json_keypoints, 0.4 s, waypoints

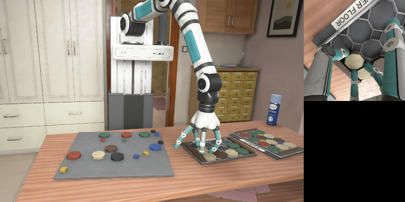R 593 255 26, 0 0 -100, 98 22 0, 49, tips 0 -32 147, 99 -32 141, 19 26 147, -19 26 147, -97 -31 141. Base. Camera 1347 -52 412, -96 13 -26, 13 99 4
{"arm": {"points": [594.1, 254.7, 146.4, 560.0, 247.1, 26.6, 627.0, 262.2, 26.3], "thumb": [0.0, -32.5, 147.1], "index": [98.7, -31.8, 140.8], "middle": [18.8, 26.2, 146.9], "ring": [-19.0, 26.2, 147.1], "little": [-97.5, -31.2, 140.5]}, "base": [0.0, 0.0, 0.000]}

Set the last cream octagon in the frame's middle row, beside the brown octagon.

{"arm": {"points": [595.1, 217.1, 182.8, 558.4, 208.1, 63.0, 630.7, 225.7, 62.6], "thumb": [0.0, -35.5, 147.1], "index": [111.1, -36.2, 130.9], "middle": [20.8, 28.2, 146.9], "ring": [-21.0, 28.2, 147.1], "little": [-110.5, -35.9, 131.6]}}
